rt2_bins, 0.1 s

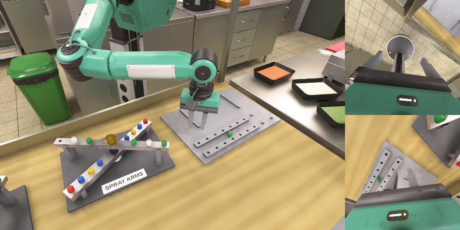R 619 -446 94, 0 0 -100, -93 -38 0, 28. L 371 26 353, 1 0 -100, 0 -100 0, 110. Base. Camera 823 -899 549, -42 64 -65, 83 56 1

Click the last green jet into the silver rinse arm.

0 141 141 124 128 127 127 190 128 128 128 128 128 128 0 128 128 128
